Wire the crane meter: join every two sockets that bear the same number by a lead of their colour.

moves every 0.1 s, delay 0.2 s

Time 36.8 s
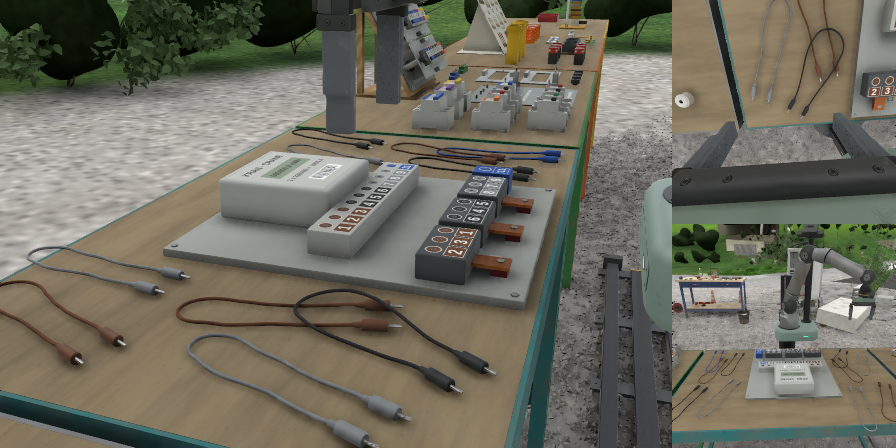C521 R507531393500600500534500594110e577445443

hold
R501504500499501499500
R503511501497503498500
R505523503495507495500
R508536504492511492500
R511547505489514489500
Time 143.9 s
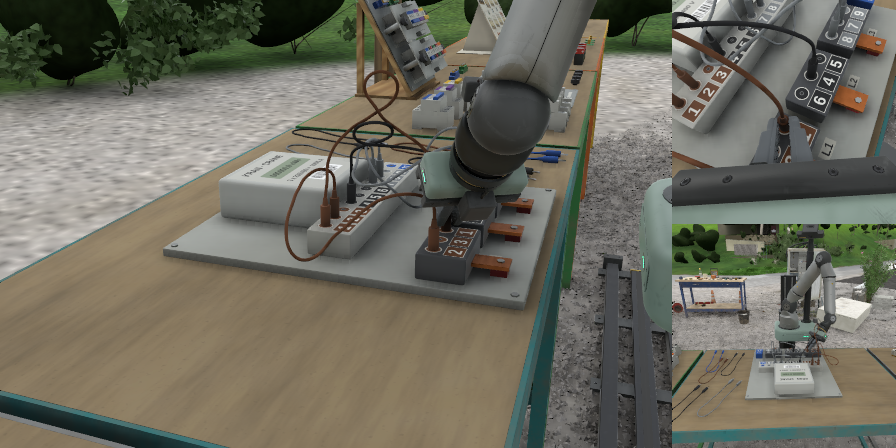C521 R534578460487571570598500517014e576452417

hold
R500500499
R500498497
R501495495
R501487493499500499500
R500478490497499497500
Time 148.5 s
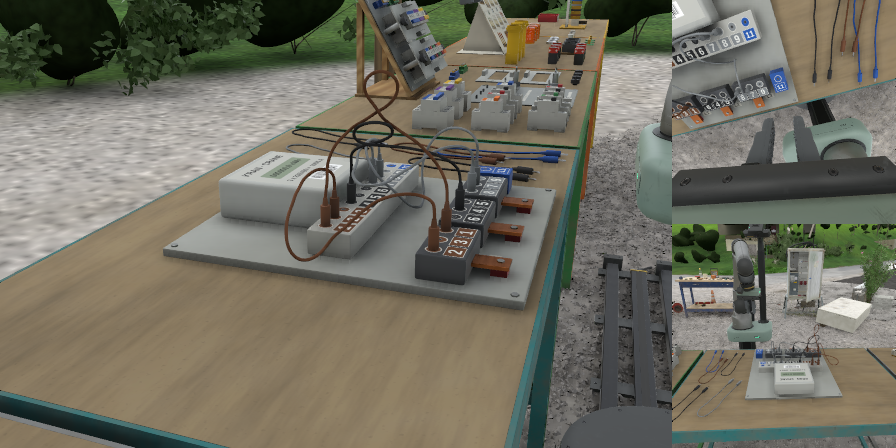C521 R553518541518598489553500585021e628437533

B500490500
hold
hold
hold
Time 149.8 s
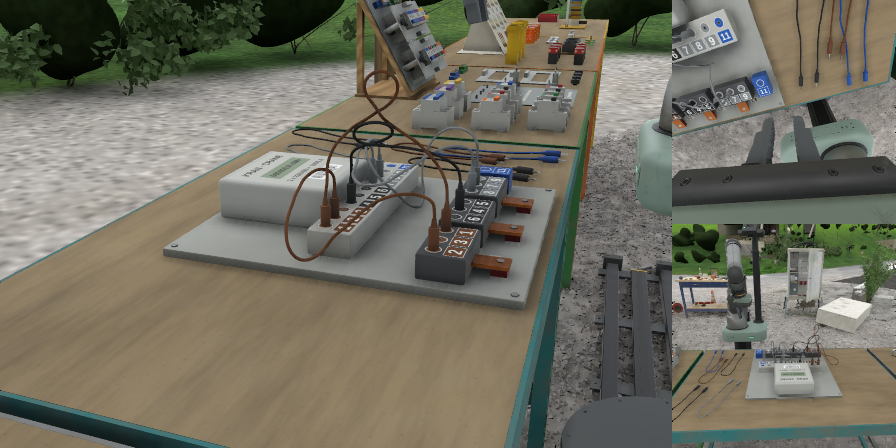C521 R558528549522597487553500585021e628438542

R513547505495499493500
R512545506495499494500
R512544506496500494500
R513545504497500494500
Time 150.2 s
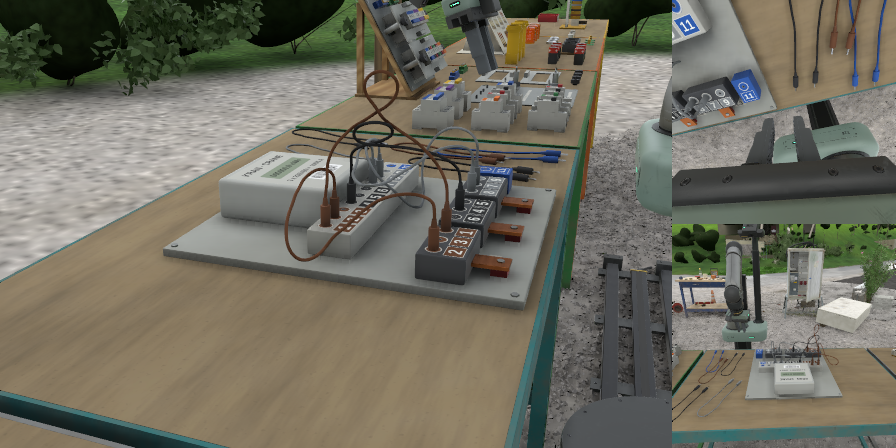C521 R564549551532593480552500585021e616442543

R512546503496500494500
R512542502496500494500
R510537501497500494500
R507526500498500496500
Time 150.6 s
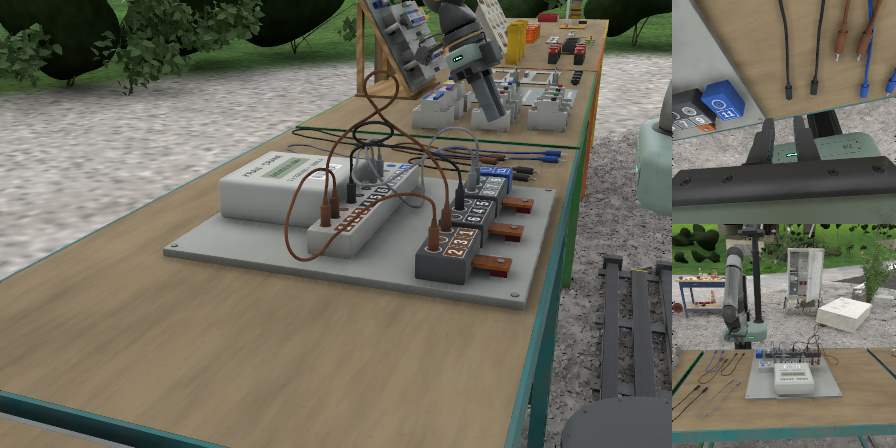C521 R569569553541588475552500585021e601450546

R504516499498500498500
R503507499
hold
hold
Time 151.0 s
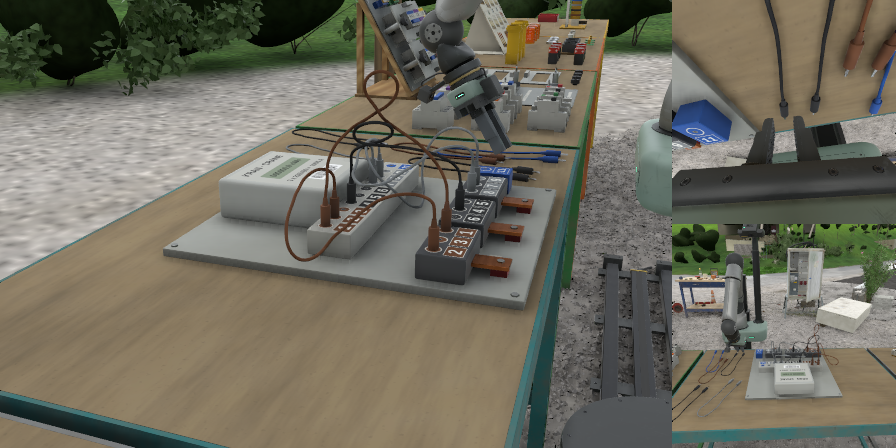C521 R573581553547584472552500585021e592457548

hold
hold
hold
R502503498499500498500
R506507496497500495500e489510499
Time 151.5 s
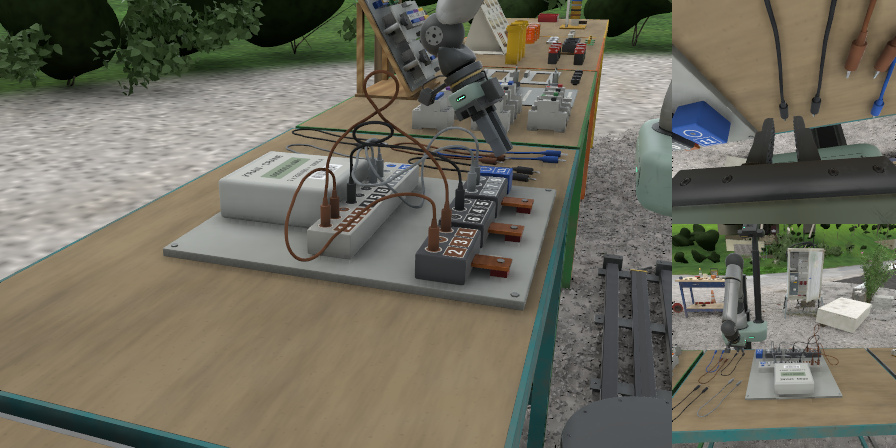C521 R573581553546584471552500585021e591457548

R510512494495500491500
R512515492494500489500
R510516493494501491500
R508515495496501494500
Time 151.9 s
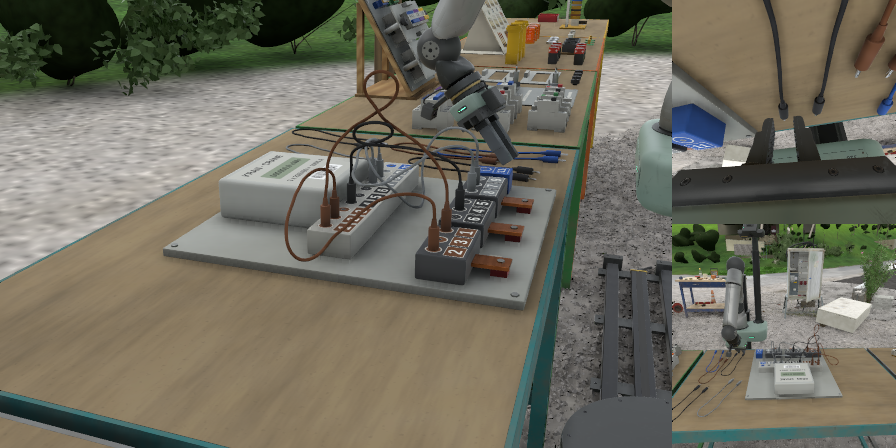C521 R576585551555577467552499585021e587462548

R504510498498500497500
R501505499
R500502500
R500501500500500500479
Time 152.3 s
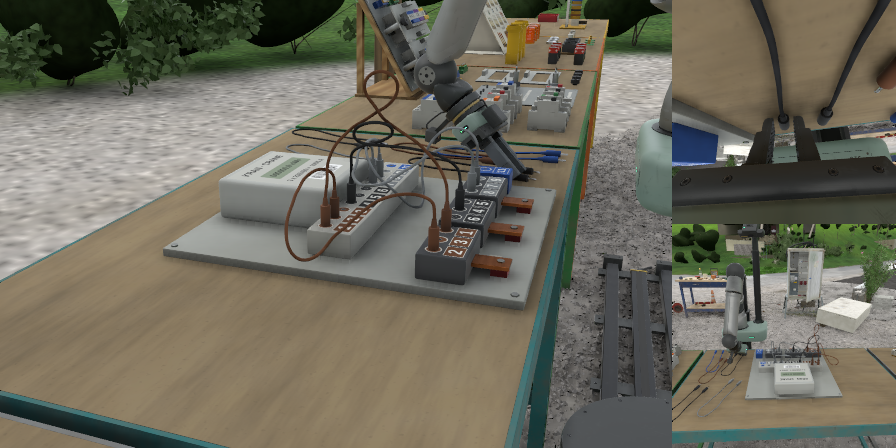C521 R579591550560571463552500585021e580469550

hold
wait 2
R500499500
R500496500
R500490500499500501500
